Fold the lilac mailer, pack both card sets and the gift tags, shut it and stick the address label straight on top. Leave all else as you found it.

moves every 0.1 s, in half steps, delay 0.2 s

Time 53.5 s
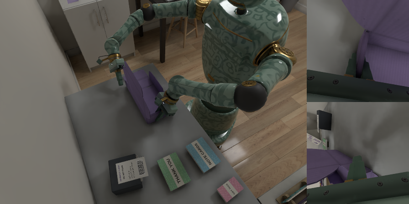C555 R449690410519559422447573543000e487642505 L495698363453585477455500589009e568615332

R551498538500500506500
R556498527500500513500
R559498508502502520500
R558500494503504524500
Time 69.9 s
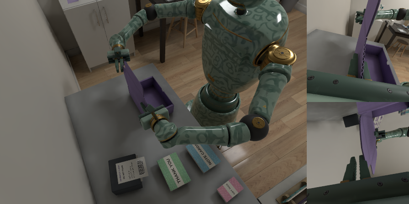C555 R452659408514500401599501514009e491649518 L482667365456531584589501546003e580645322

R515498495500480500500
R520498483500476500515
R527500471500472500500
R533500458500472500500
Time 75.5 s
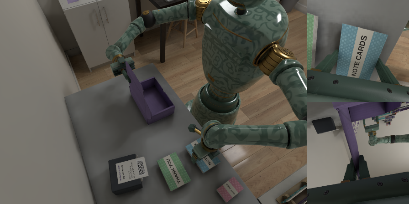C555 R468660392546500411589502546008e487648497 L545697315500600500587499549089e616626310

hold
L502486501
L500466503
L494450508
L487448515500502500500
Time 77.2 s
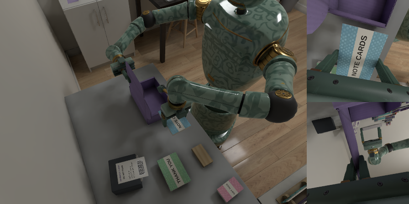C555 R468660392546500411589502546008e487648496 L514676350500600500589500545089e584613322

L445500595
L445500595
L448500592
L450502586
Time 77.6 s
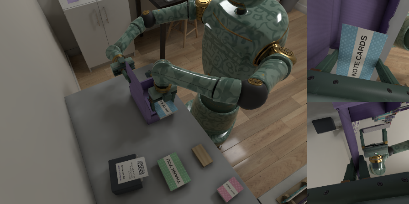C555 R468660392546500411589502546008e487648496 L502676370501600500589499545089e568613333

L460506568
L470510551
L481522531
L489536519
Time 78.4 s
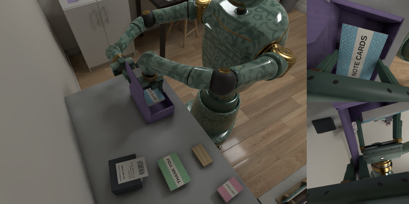C555 R468660392546500411589502546008e487648496 L491684390500600500589500545089e552619351

L500552500
L500534500500500500510
L503518500500500500508
L503506500
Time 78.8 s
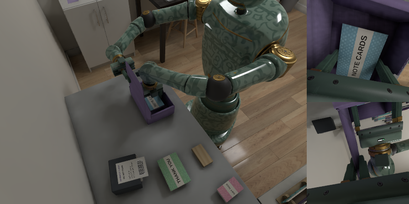C555 R468660392546500411589501546008e487648496 L490699390500600500589500545089e551627351

hold
L500494500
L502476501
L503454503
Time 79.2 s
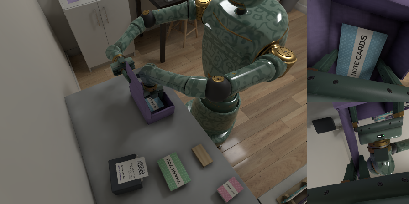C555 R468660392546500411589502546008e487648496 L491700389500600500589500545097e551629351

L503432503
L504420501
L508424494
L514442486
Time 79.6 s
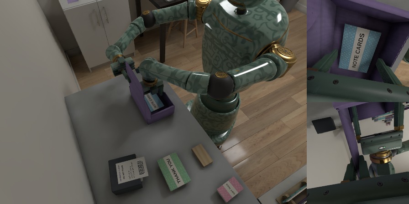C555 R468660392546500411589502546008e487648496 L491692390500600500589500545097e552624351

L520460470
L528472455
L540480434
L553486416
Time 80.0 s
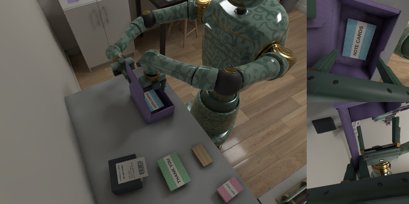C555 R468660392546500411589502546008e487648496 L494679385500600500589500545097e555616348

L558486405
L557486402
L553490398
L545494394500502500504
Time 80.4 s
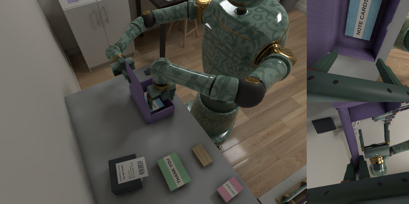C555 R468660392546500411589502546008e487648496 L504676368500600500589500545097e566613335

L531500390
L519506385
L508512386498502499503
L502514386498502499506
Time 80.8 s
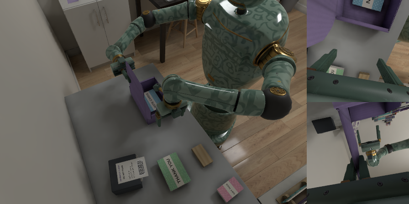C555 R468660392546500411589502546008e487648497 L511675348500600500590500544101e581613324

L499514387500502500500
L499514384499502502500
L498514388499504502500
L499514397497504500504
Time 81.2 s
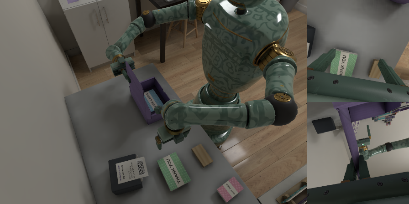C555 R468660392546500411589501546008e487648497 L512678324500600501590499543107e585615320

L499510418
L500506442
L498502472
L499500492
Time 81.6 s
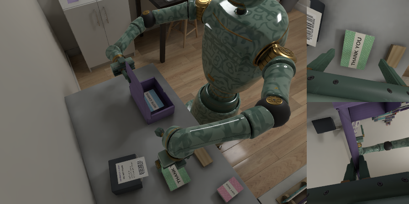C555 R468660392546500411589501546008e487648496 L512681302500600501591499541110e582619321

hold
hold
hold
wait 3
L504516501
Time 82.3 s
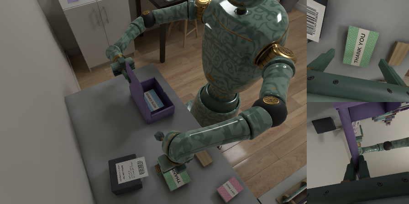C555 R468660392546500411589502546008e487648496 L511681299500600500591500541110e581620321

L504536501
L506556500
L506564500
L504556501
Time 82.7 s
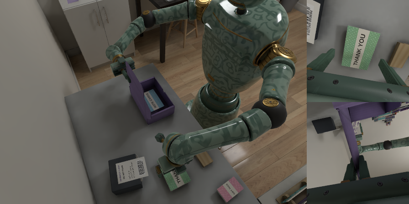C555 R468660392546500411589502546008e487648496 L512685299500600500591500541110e581622321

L502542501500500500474
L502522501
L502508501
hold
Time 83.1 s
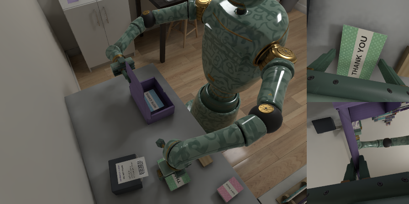C555 R468660392546500411589502546008e487648496 L512697299501600500591499541091e581627320

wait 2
L502480501
L500460503
L501446511
L503448524
L505456541
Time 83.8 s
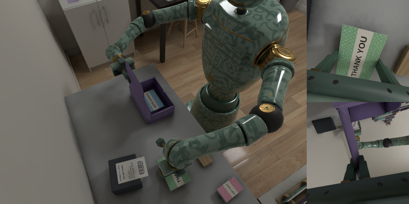C555 R468660392546500411589501546008e487648496 L512695299500600500591500541089e581626320

L505466559
L507470585500498500500
L508470604503496500500
L509470613
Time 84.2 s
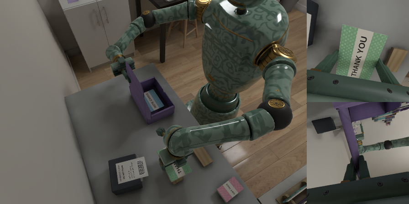C555 R468660392546500411589502546008e487648496 L513686305500600499591500541089e585620319

L508472614501498498500
L502474618500498500500
L494476618501496498500
L481482615
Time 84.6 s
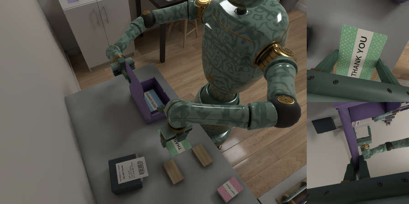C555 R468660392546500411589502546008e487648496 L514679329500600500590500543089e587616319

L468488615
L455494611
L447498605
L442500605
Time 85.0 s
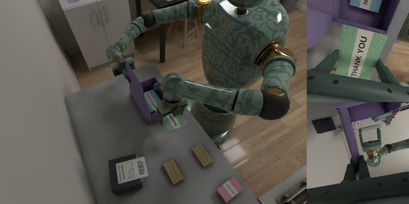C555 R468660392546500411589502546008e487648496 L512676350501600500590499545089e578613325

L443502601
L446502594
L453504580
L464510561
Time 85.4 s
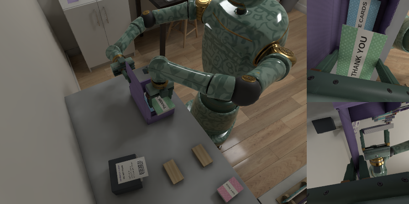C555 R468660392546500411589502546008e487648496 L500676375501600500590499544089e563613338

L475520542
L486538522
L492554509499500502500
L496566502
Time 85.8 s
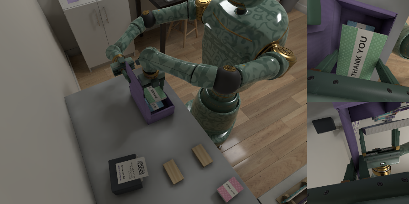C555 R468660392546500411589502546008e487648497 L492678388501600500590499544089e554616350

L498570499
L500556500
L500540500500500500510
L503520500500500500508
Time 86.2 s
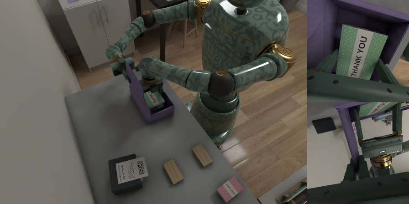C555 R468660392546500411589502546008e487648497 L491691390501600500590500544089e551623351

L503506500
hold
L500494500
L502478501
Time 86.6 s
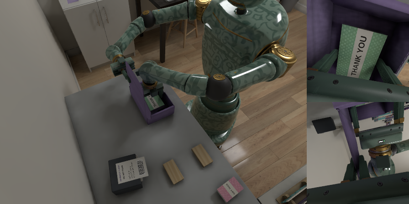C555 R468660392546500411589502546008e487648497 L491697390501600500590500544097e551627351

L503458503
L504438501
L507428498
L511434491
